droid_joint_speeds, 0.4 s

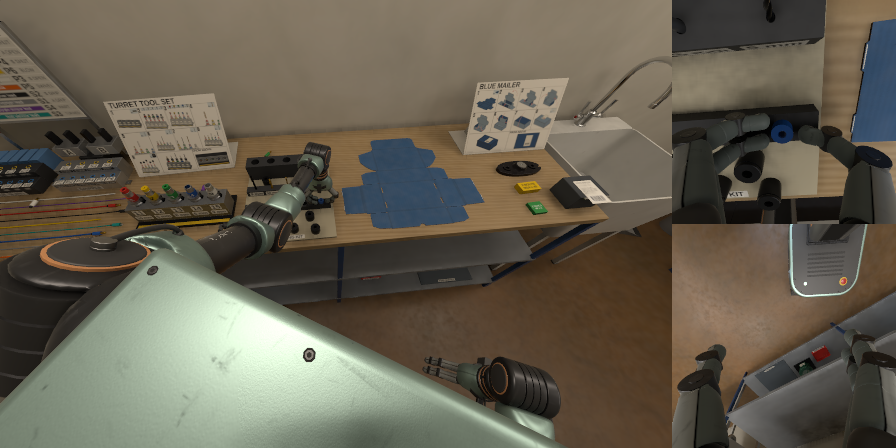R joints -36 10 135 8 -98 -83, 227 -258 47, 1 0 -100, 1 100 0, 126, tips 0 -75 146, 12 74 147, -12 74 147. L joints 40 8 47 6 -87 107, 610 316 33, 0 0 -100, 39 -92 0, 28, tips 0 23 130, 12 -22 131, -12 -22 131. Torso joints 869. Base. Head 24 57. Camera 117 29 737, 50 23 -84, 41 -91 0

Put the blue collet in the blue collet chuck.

[0.00, 0.00, 0.00, 0.00, 0.00, 0.00, 0.00, 0.000, 0.000, 0.000, 0.000, 0.000, 0.000, 0.000, 0.000, 0.000, 0.00, 0.00, 0.00, 0.00, 0.00, 0.00, 0.87, 0.000, -0.014, -0.001, 0.000, 0.015, 0.000, 0.000, 0.015, 0.000, 0.000, 0.000, 0.000, 0.000, 0.00, 0.00]
